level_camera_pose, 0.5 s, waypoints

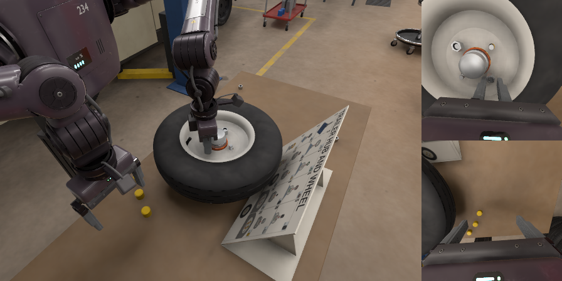R -212 443 264, -1 100 1, -55 1 -84, 110. L -29 498 475, 0 100 0, 15 0 -99, 23. Base. Camera 664, -3 71 71, 100 4 0
R447611316499600501445501416110 L493625369500600500515500401023 B500500500

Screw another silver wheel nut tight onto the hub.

R447611316499600501445500416110 L492626368500600501585500447023
